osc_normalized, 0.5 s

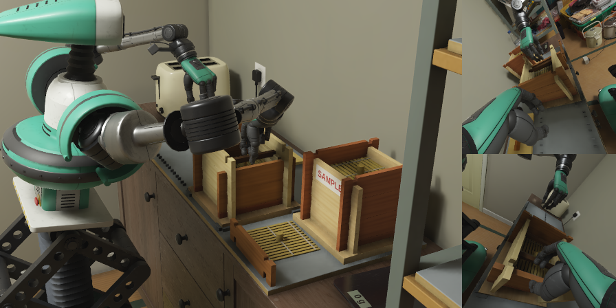R 430 -143 194, -6 6 -100, 21 98 4, 32, tips 15 24 124, 24 71 125, 6 71 125, -10 40 66, -22 39 59. L 414 152 228, -1 0 -100, -37 93 0, 27, tips 15 -26 125, 24 -67 126, 6 -68 126, -10 -40 66, -21 -39 59. Base. Camera -234 -1419 842, 39 82 -41, 90 -43 0

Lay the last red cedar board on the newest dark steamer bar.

[-0.153, -0.322, -0.083, -0.001, 0.116, -0.531, 0.34, 0.000, 0.000, 0.000, 0.000, 0.000, 0.000, 0.000, 0.000, 0.000, 0.000, 0.000, 0.000, 0.000, 0.000, 0.000, 0.000, 0.000, 0.000, 0.000, 0.000, 0.000, 0.44, 0.000, 0.000, 0.000, 0.000, 0.000, 0.000, 0.000, 0.000, 0.000, 0.000, 0.000, 0.000, 0.000, 0.000, 0.000, 0.000, 0.000, 0.000]
